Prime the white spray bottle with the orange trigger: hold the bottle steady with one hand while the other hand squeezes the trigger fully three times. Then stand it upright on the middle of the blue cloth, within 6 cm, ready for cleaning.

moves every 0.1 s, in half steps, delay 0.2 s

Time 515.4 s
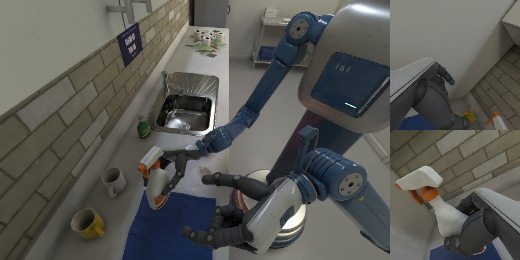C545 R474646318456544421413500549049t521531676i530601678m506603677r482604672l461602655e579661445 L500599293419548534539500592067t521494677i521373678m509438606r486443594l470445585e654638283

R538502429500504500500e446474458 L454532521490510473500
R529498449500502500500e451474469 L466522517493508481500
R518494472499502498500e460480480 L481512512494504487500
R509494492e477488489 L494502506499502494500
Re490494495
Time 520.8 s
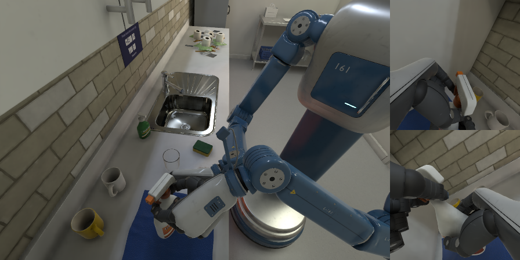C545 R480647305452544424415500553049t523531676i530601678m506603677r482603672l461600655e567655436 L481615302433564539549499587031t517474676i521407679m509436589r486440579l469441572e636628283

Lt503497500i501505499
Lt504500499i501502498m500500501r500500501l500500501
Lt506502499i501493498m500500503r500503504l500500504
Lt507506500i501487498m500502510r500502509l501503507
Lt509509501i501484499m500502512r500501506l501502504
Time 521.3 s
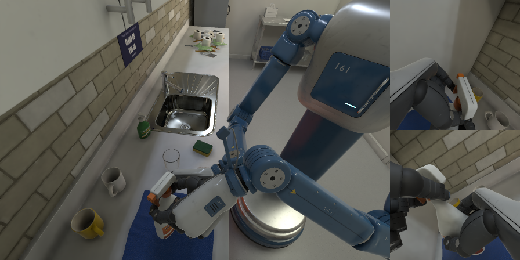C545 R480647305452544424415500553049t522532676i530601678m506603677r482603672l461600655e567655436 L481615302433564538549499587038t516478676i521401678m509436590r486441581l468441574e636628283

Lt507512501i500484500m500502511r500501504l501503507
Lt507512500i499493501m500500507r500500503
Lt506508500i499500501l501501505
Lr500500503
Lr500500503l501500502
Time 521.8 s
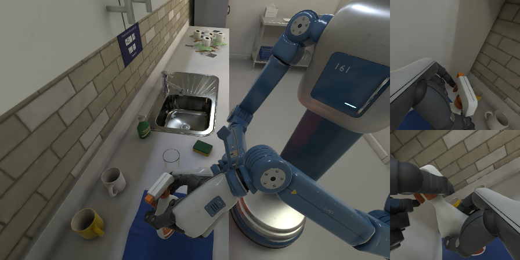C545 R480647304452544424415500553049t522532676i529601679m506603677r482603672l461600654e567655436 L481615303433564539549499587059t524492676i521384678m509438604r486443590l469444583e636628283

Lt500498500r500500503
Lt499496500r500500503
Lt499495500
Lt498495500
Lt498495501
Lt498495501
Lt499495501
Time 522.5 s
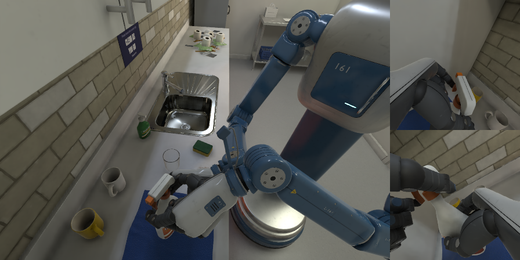C545 R480647304452545424415500553049t522532676i529601679m506603677r482603672l461600654e567655436 L481615303433564539549499587056t523489676i521386678m509438605r486443594l470444585e636628283

hold
hold
Lt500497500
hold
Lt500498499
hold
hold
Lt501499500
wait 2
Lt501498500i500504500
Li500505500
Li500505500
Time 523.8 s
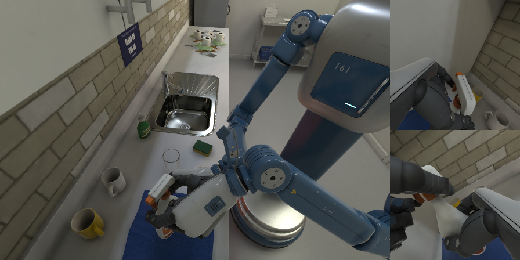C545 R480647304452545424415500553049t522532676i529601679m506603677r482603672l461600654e567655436 L481615303433564539549499587052t521486676i521386678m509438605r486443594l470444585e636628283

Li500505500
Li500505500
Rt500532491r501496499l499499500 Li500505500m499500501
Lt501492500i501505499r500500499l500500499
Lt502479499i502517497m500500497r500500496l500500497
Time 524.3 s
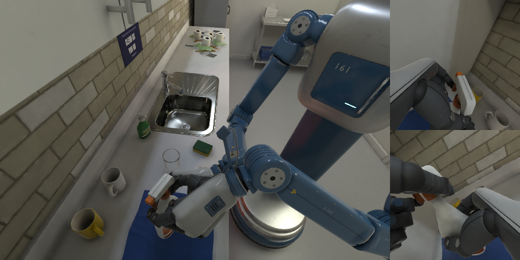C545 R480647304452545424415500553049t522532676i529601679m506603677r482603672l461600654e567655436 L481615303433564539549499587048t521486676i521393678m509438605r486443594l470444585e636628283

Lt503466496i504529493m500501495l501500496
Lt504467495i504532492r500500496l501499496
Lt504469493i503531491m500500495r500500496l501499496
Lt504472493i503526492m500500495r500500496l501499496
Rr500497499l501498500 Lt504471493i503526492r500499496
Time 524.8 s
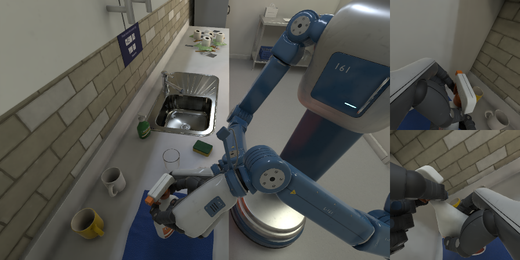C545 R480647304452544424415500553049t522532676i530601679m506603677r483603672l460601655e567655436 L481616303434564539549498587022t520467675i523409676m509439600r486443589l470444580e636628283

Lt505471493i504527492m500500496r499499496l500499497
R504498502498500501500 Li504527491m500500496r499499496l500499497
Lt505470492m500500496r499499496l500499497
Lm500499497r500499497l500499497
Lt502485497i502514496m500499499r500500499l500500499
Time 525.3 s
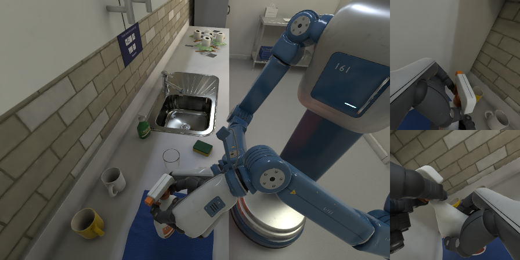C545 R480647304452544424415500553049t522532676i530601679m506603677r483603672l461601655e567655436 L481615303433564539549498587021t519467676i522409677m509439592r486442582l470442574e636628283

Lt500501500i500501500m500500502r500500502l500501502
Li500499500
Lt501500500r500500502
Lt503497499i501503499
hold
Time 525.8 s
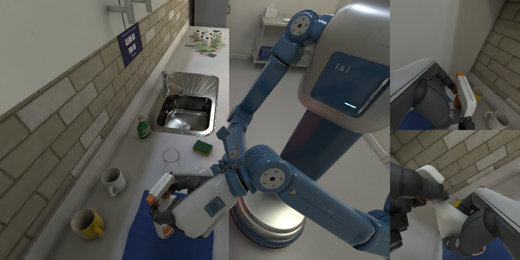C545 R480647305452544424415500553049t522532676i530601679m506603677r483603672l461601655e567655437 L481615302433564538549499587031t516473676i521402678m509439593r486442583l469443576e636628283

Lt504499499i501501499m500500501
Lt506502500i501493499m500500506r500501503l501500502
Lt507506501i501488500m500500509l500500502
Lt508510501i501485500m500500509l500501502
Lt507511501i500489500m500499506r500500503l500501502
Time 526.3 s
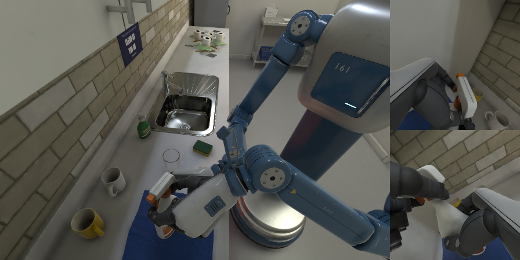C545 R480647304452544424415500553049t522532676i530601679m506603677r483604672l461601655e567655437 L481615303433564538549499587038t518476676i522394677m509439599r486443586l469443577e636628283

Lt507510500i499496500l500500502
Lr500500503l501500502
Li499502501r500500503l501500502
Lt502500500m500500501r500500503l501500502
Lt501498500i500501500r500500503l500500502
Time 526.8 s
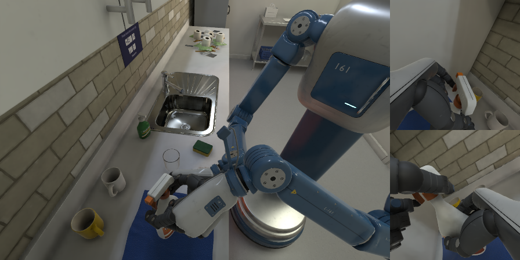C545 R480647304453544424415500553049t522532676i529601679m506603677r483604672l461601655e567655437 L481615303433564539549499587056t524489676i521385678m509438605r486443590l470444581e636628283

Lt500497501r500500503l500500502
Lt500496501l500500502
Lt499495501l501501502
Lt498500500i500504500
Li500505500
Li500505500
Li500505500
Li500505500
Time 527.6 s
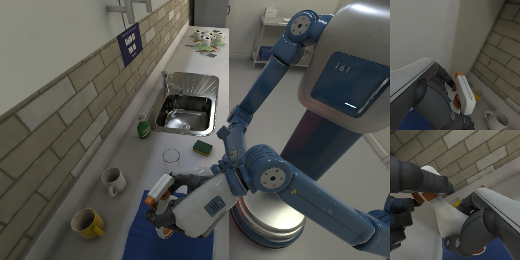C545 R480647304452544424415500553049t521532676i529601679m506603677r483604672l461601655e567655436 L481615303433564539549499587053t522488677i521390678m509438606r486443594l470444584e636628283

Li500505500
Lt500493500i501505500m500500499
Lt501479499i502517497m500500496r500499497l500500497
Lt502466496i503528493m500501495r500500496l501500496
Lt504467495i504532491m500500495r500500496
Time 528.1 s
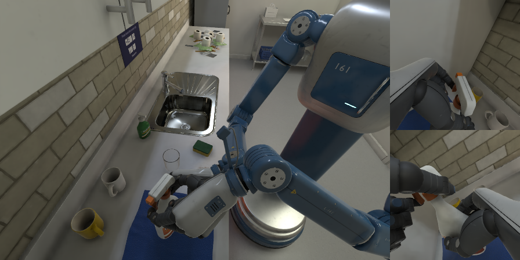C545 R480647304452544424415500553049t521532676i529601679m506603677r483604672l461601655e567655436 L481615302433564539549499587047t520485677i522395678m509438604r486443593l470444584e636628283

Lt505470494i504531491m500500495r499500496l501499496
Lt504473494i504527492m500500495r499500496
Rt502532491i499478494r500497500l500498500 Lt504472494m500500496r500500496l501499497
Lt504470493i503527491m500500496r500499496l500499497
Lt504469493i503528491m500500496r500499496l500499497
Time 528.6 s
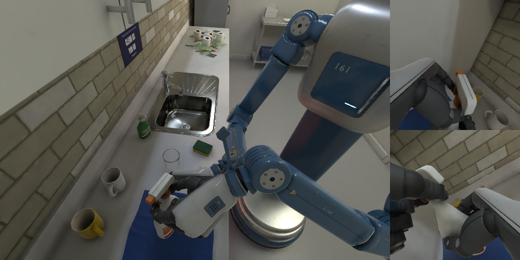C545 R480647304452544424415500553049t522532676i530601679m506603677r483604672l461601655e567655437 L481616303434564539549498587023t519469676i523411676m509439596r486443587l470443578e636628283

Lt503485497i502515496m500500499r500500499l500500499
Lt501500500i502500500m500500502r500501502l500501502
Lt501501500
Lt501501500i501500499m500500502l501500502
Li500504498
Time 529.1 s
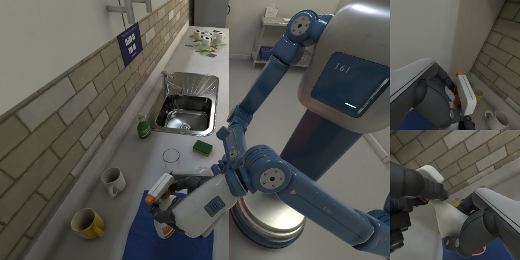C545 R480647304452544424415500553049t522532676i529601678m506603677r483603672l461600655e567655436 L481615302433564539549499587030t517474676i523405678m509438595r486444586l469443577e636628283

Lt503497499i501504498
Lt504499499i501501499m500500501r500500501
Lt505503500i500491500m500500505r500500503l500500502
Lt507507500i499485500m500500507r499499505l500501502
Lt508511501i499481500m499500507r499499505l499500504
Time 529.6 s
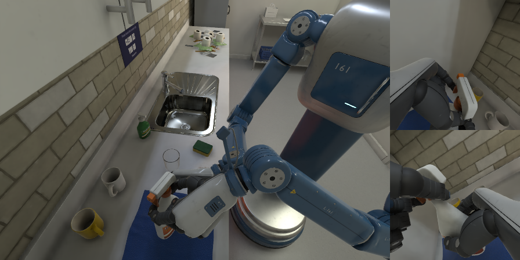C545 R480647305452544424415500553049t522532676i529601678m506603677r482603672l461600655e567655437 L481615303433564538549499587037t517477676i523399677m509439597r486444587l470443578e636628283

Lt508517500i499484500m499500505r500500503l500500502
R503494501t500532491r501496499 Lt507518500r500500503l500500502
Lt506515500i500496501l501500502
Lt503508500m500499501
Lt501502500l501501502
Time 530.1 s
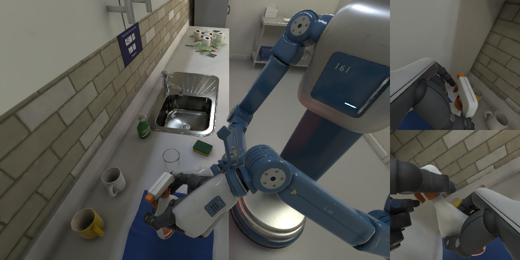C545 R480647304453544424415500553049t521532676i529601678m506603677r483603672l461600655e567655437 L481615303433564539549499587068t525498676i522378678m508439605r486443593l469444582e636628283

Lt497494501
Lt495492501
Lt495492500
Lt497494500
Lt498495500
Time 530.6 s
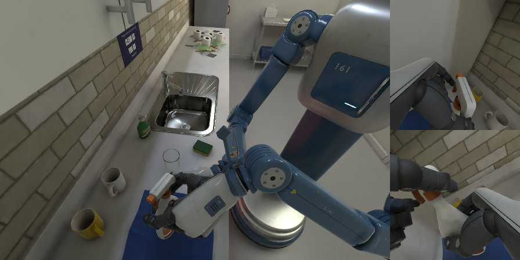C545 R480647304452544424415500553049t521532676i529601678m506603677r483603672l461600655e567655436 L481615303433564539549498587066t522495677i522378678m508438606r486443594l470445584e636628283

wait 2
Lt501498500
hold
L510490496t501499500
L523480491
L538462481t502500500
L554448474
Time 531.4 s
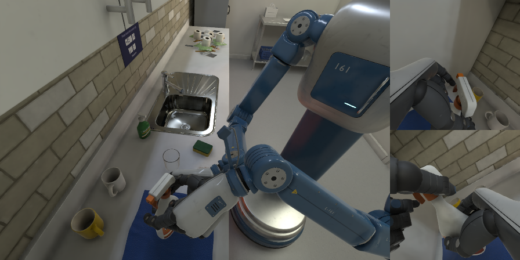C545 R480647304452544424415500553049t521532676i529601678m506603677r483603672l461600655e567655436 L483614302433564539549499587062t520491677i522378678m508438606r486443594l470445584e637628282

R506500499500502500500e488494496 L570436468t502500500
R510512494500506500500e477488493 L583434470
R514528489500510500500e486490481 L585436473
R517544482500514500500e510500463 L582442477t500499500
R520552478500514500500t503532491r500497499e525504454 L570452485501502497500t500498500
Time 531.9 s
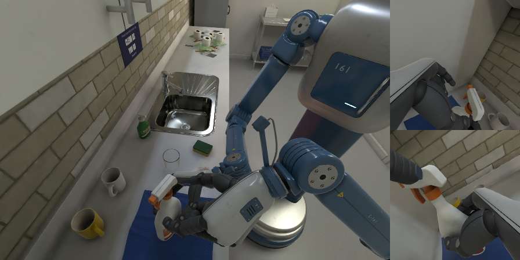C545 R481650303449544426417500556049t521532676i529601678m506603677r483604672l460601655e565654436 L500599294433563538548499588062t522491677i522378678m508438606r486443594l470445584e646625273

R519550481500514500500e528504454 L554466492
R514542489500510500500e519502467 L534478498
R508534497 L515490502
R500522504
R500516504 Lt499500500
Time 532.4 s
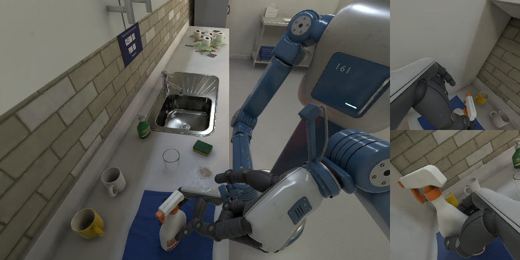C545 R484664299442543431423499564049t521532676i529601678m506603677r483604672l460600655e571655428 L512592292433564539549498587060t522490677i522378678m508438606r486443594l470445584e652623268

R502508503
hold
hold
hold
R502496503502500499500
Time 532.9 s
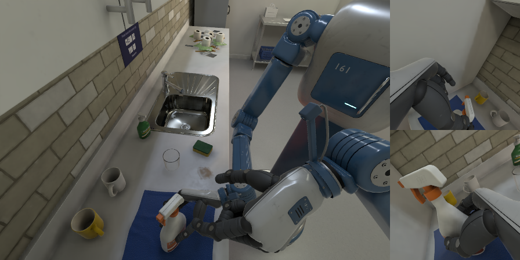C545 R484667299442543431423500564049t521532676i529601678m506603677r483604672l460600655e572656428 L511592292434564539549498587060t521490677i522378678m508438606r486443594l470445584e652623268

L502498503
hold
hold
R502494503
L500498504
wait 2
L502498503
hold
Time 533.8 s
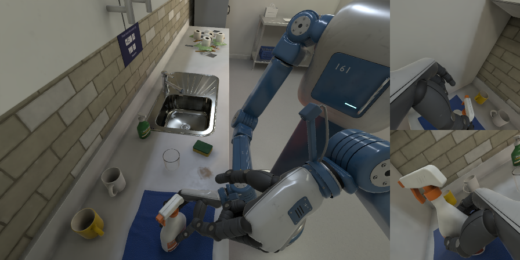C545 R484667299442544431423500564049t521532676i529601678m506603677r483604672l460600655e572656428 L511592292434564539549498587060t521490677i522378678m508438606r486443594l470445584e652623268

R501496502t503524495i501484497m500495499r500498500l500499500
Rt501508499i500494499m500498500r500499500
Rt500499500i499500500m500501500r500501500l500501500
Ri499501500
Ri500501500m500501500r500501500l500502500
Rt501500500i500501500m500501500r500502500l500502500
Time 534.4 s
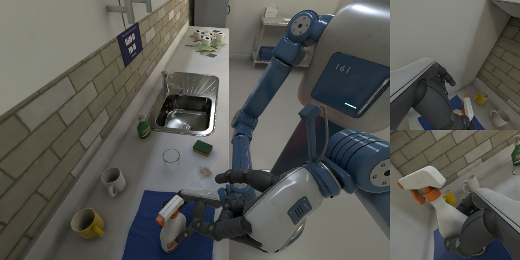C545 R484667299442544431423500564053t521529677i528602678m506604677r483604672l460601655e572656428 L511592292434564539549498587060t521490677i522378678m508438606r486443594l470445584e652623268

Rt500498500i500503500m500503500r500504500l500504500
Rt500493500i501508500m500507500r500507500l500508500
Rt500490499i501510499m500510500r500510500l501511500
Rt500489500i501510499m500511500r500511500l500514500
Rt500490500i501510500m500511500r500512500l501512500
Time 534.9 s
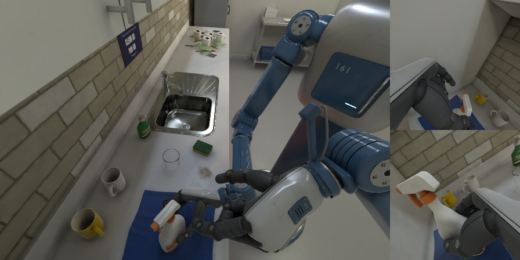C545 R484667299442544431423500564066t521523676i529610678m506611678r483612672l461610655e572656428 L511592292434564539549498587060t521490677i522378678m508438606r486443594l470445584e652623268

Rt500490500i500510500m500511500r500511500l500511500
Rt500492500i500508500m500509500r500509500l500509500
Ri500505500m500505500r500504500
Rm500501500r500500501
Rm500498500
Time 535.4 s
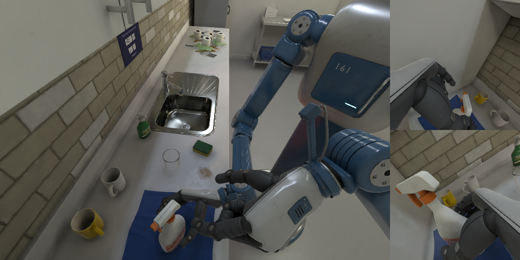C545 R484667299442544431423500564095t521509676i530624678m506626678r483627672l461628655e572656428 L511592292434564539549498587060t521490677i522378678m508438606r486443594l470445584e652623268

Rr500498500
Rm500499500
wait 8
R503496505
R511490514
R519484526
R532474541e507508531
R543468554e510510543
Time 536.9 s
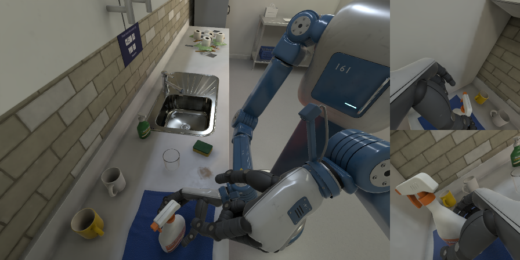C545 R486666302442544431423500564095t521508676i530625678m506625678r483625672l461628655e573657430 L511592292434564539549498587060t521490677i522378678m508438606r486443594l470445584e652623268

R549466564e515512552
R551466567498502501500e519514554
R556466571e521514557
R561468575e523512561
R558470570e524510558
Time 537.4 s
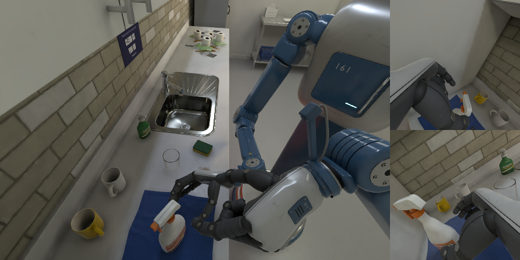C545 R499657317442544431424500564095t521508676i530625678m506625678r483625672l461628655e577660445 L511592292434564539549498587060t521490677i522378678m508438606r486443594l470445584e652623268

R551474563e522506550
R538482547e516504537
R527488533
R514494515
hold
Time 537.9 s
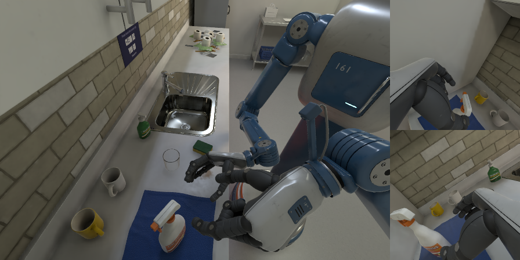C545 R510652331442544431423500564095t521508676i530625678m506625678r483625672l461628655e583662457 L511592292434564539549498587060t521490677i522378678m508438606r486443594l470445584e652623268

hold
R501498502
hold
hold
hold
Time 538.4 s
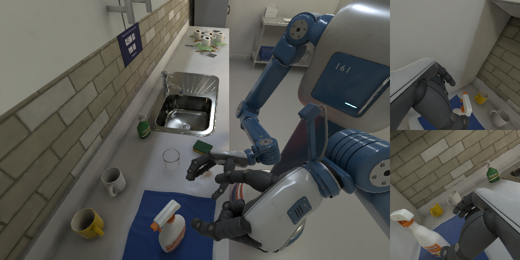C545 R511651331442544431423499564095t521508676i530625678m506625678r483625672l461628655e583662458 L511592292434564539549498587060t521490677i522378678m508438606r486443594l470445584e652623268

hold
hold
hold
hold
hold
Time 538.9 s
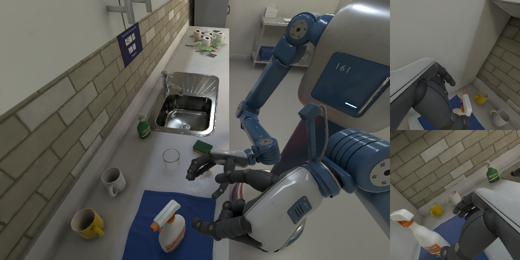C545 R511651331442544431423499564095t521508676i530625678m506625678r483625672l461628655e583662458 L511592292434564539549498587060t521490677i522378678m508438606r486443594l470445584e652623268

done
